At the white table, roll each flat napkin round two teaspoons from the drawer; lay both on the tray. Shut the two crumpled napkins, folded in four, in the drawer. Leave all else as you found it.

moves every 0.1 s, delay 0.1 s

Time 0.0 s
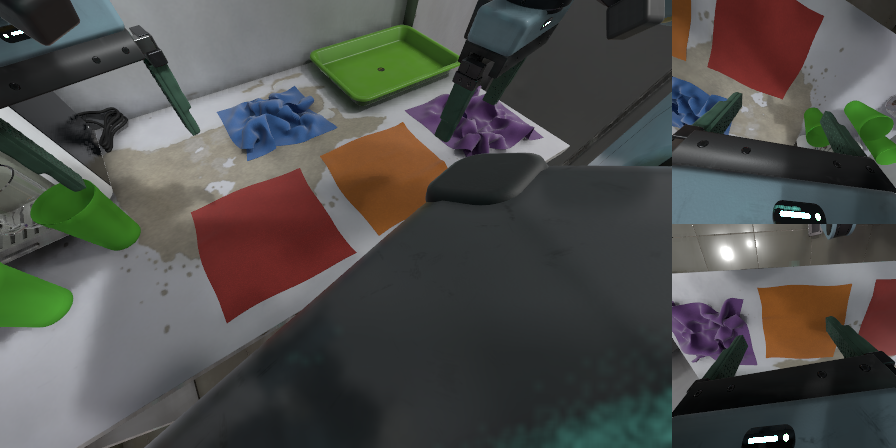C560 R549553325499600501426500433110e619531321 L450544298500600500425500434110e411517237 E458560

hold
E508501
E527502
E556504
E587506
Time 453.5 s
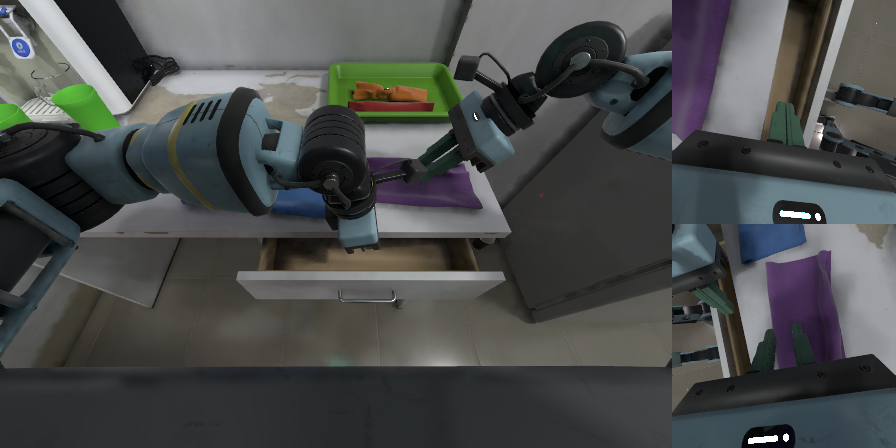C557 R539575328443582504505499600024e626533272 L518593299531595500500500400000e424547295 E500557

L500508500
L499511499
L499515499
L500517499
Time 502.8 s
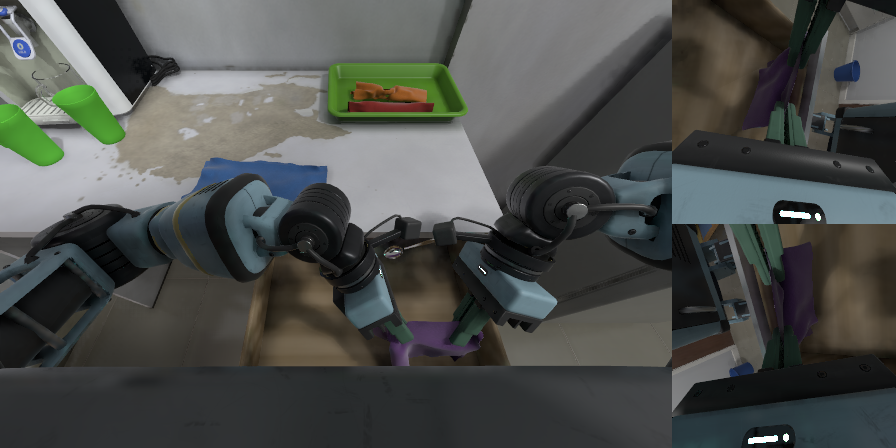C557 R545593260471580447500555583003e631531265 L528593260556569455500445417003e421573286 E500557

R501507499501499500500 L499508500501500501500
R502508505504499500500 L499508506504500501500
R502509509505500500500 L498508510506500500500
R501509511506500500500 L498508511506500500500
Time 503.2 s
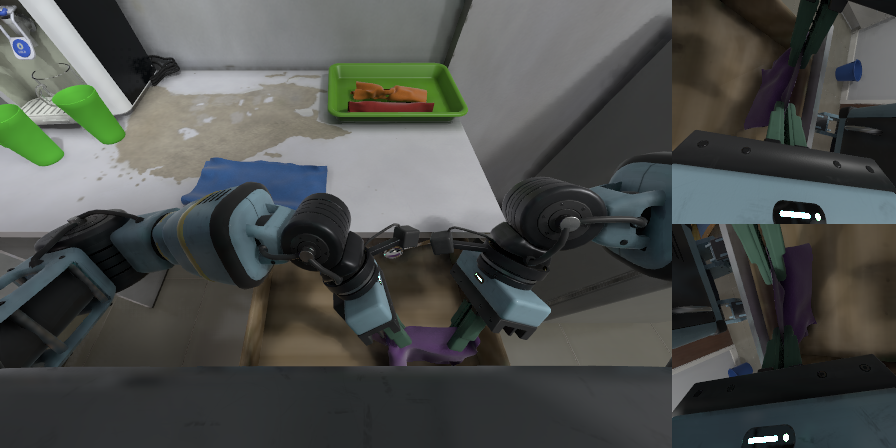C557 R545597262471582451500552586003e631532265 L528596262556571458500449414003e421573286 E500557

R501509511506499499500 L498509511506500501500
R501509510506499499500 L498509511506500501500
R501508510506499500500 L498508511506500501500
R502508510506499500500 L498507510506500501500
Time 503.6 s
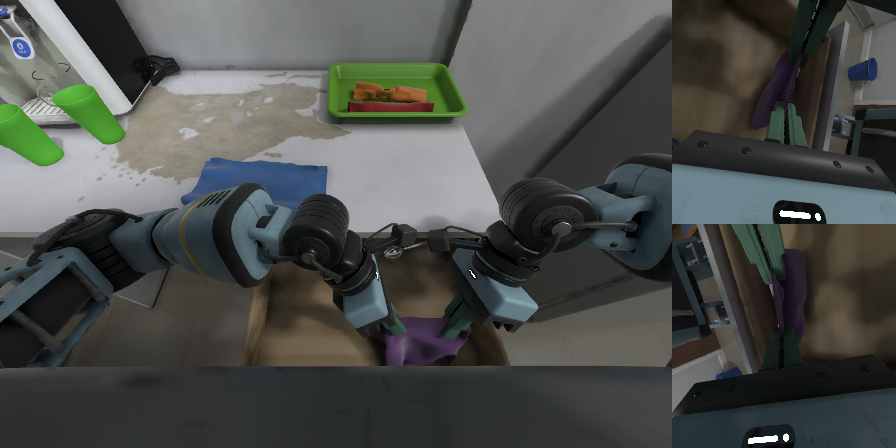C557 R545600266471586458500544590003e631533266 L527600266556575464500457410003e421573286 E500557

R502508509506500499500e501498500 L499507510507500501500
R502507508506500499500e501496500 L499507510507499501500
R501506509507499500500 L498507509506500500500
R501507509507499500500 L498506509506500500500
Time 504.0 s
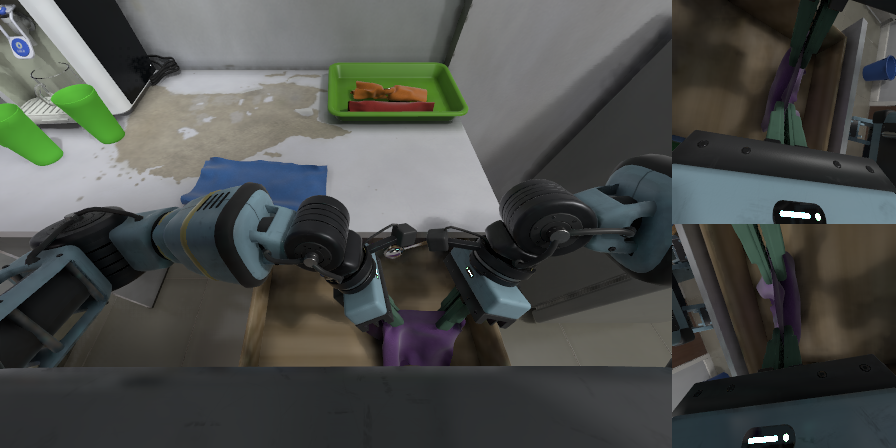C557 R545603270471590467500535594003e631532266 L528602270556578472500466406003e420572286 E500557

R501508508506500499500 L498507509506500501500
R502507508506500499500 L498507509506500501500
R502507509506499500500 L498507509506500501500
R501507508506499500500 L498506509506500501500
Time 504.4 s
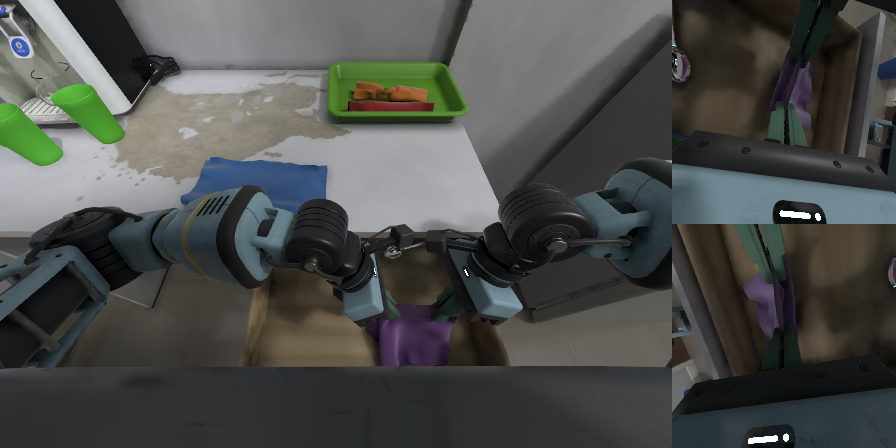C557 R545606273471592475499526597003e631533266 L527605274556580479500474403003e420572286 E500557

R502506507505500499500 L498506508506499501500
R502505507505500499500 L498505507505499501500
R502505506504499499500 L498504506504500500500
R502504504503499499500 L498503505503500500500
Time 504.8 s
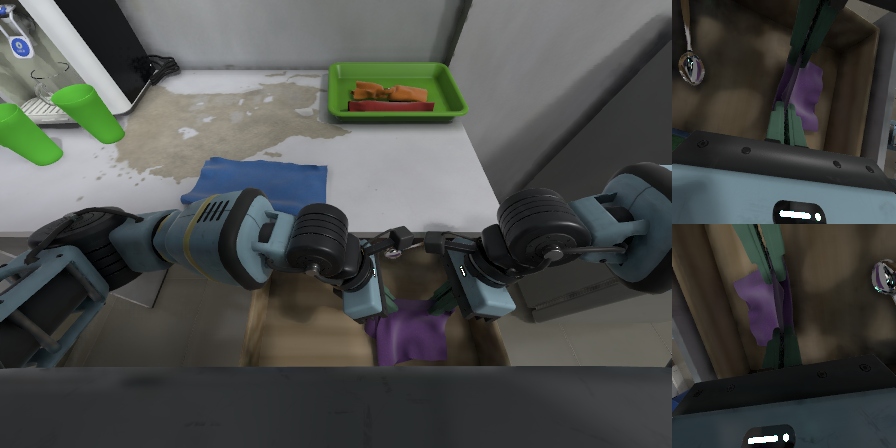C557 R545608276471594482500519598003e631533266 L527607277556581485500481402003e420572286 E500557

L498502503502500501500
R502501501
hold
hold
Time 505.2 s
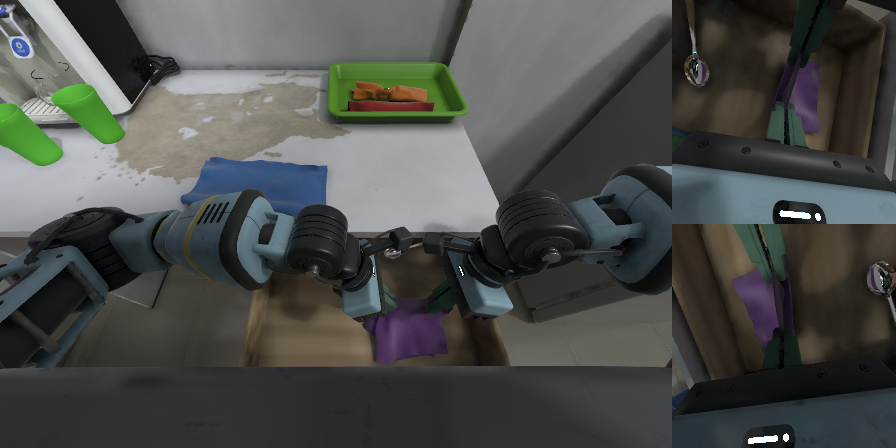C557 R545609277471594483499518598003e631533266 L527608277556582486500483401003e420572286 E500557

hold
R502501501501500500500 L498501502501499501500
R502502502502500500500 L498502503502499501500
R501504503502500499500 L499503503502500501500
R501505504503500499500 L498504504503500500500
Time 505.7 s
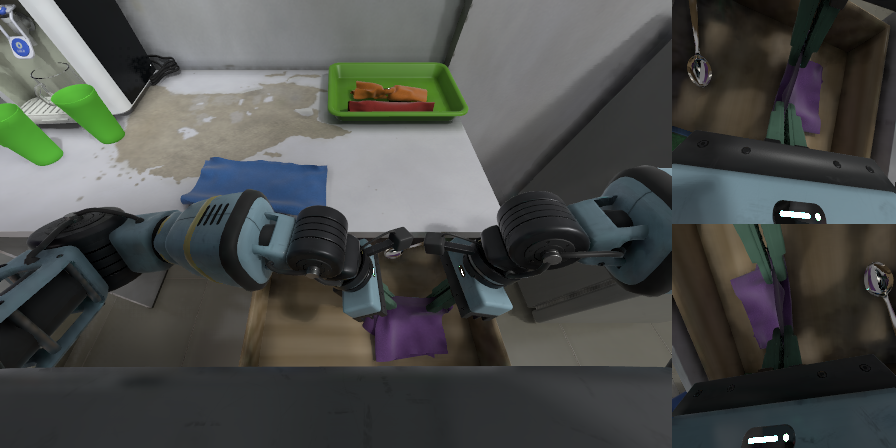C557 R545609278471594485500515599003e631534266 L527609278556582488501485401003e420572286 E500557

R501505505504499499500 L498505506504500500500
R501505506504499499500 L499506506504500501500
R501506506504500500500 L499506507504500501500
R501506506504500500500 L499505507505500500500
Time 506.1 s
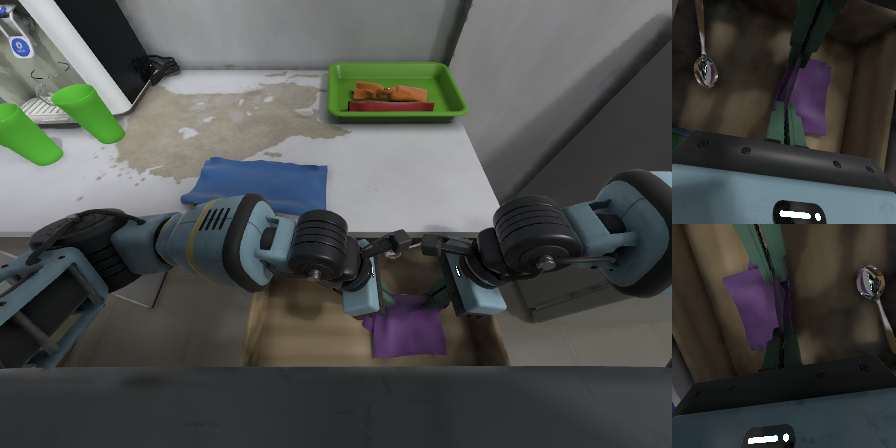C557 R544612280471595491500510600003e631535266 L527611280556583492500491400003e420573286 E500557

R501505507505500500500 L499505507505499500500
R501505507505500499500 L499505507504499501500
R501506506504500499500e499499502 L499505506504500501500
R500506506504499500500 L499505506505500500500
